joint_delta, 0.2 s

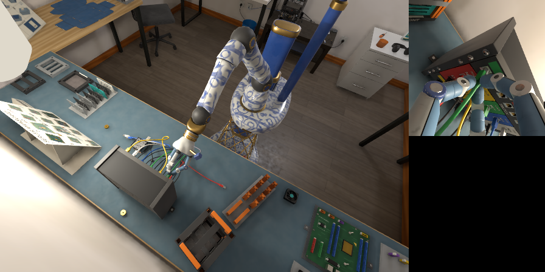R joints 42 31 29 104 -8 -8 51, 702 -170 229, 84 -8 -53, 18 -90 41, 6, tips 0 -10 146, 11 7 146, -8 6 146. Torso joints 514. Base. Camera 910 26 953, -49 -18 -85, -44 89 7

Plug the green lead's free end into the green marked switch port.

R500501500498500503500497t500517491i480488488m520487486 B500500500
